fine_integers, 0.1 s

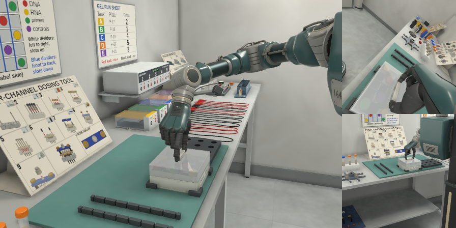R 446 -174 94, 0 0 -100, 29 96 0, 31, tips 15 14 124, 15 77 126, 6 45 63, -10 43 56, -22 42 51. Camera 420 603 439, 6 -96 -28, -100 -6 -2
44576,-17439,9399,-4571,-31028,-62,3140,1498,1448,12432,1479,7709,12573,602,4466,6297,-1022,4282,5556,-2215,4154,5054

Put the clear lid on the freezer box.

44584,-17453,9494,-4566,-31037,-54,3541,1488,1100,12433,1479,7909,12573,601,4468,6288,-1056,4229,5606,-2182,4151,5045
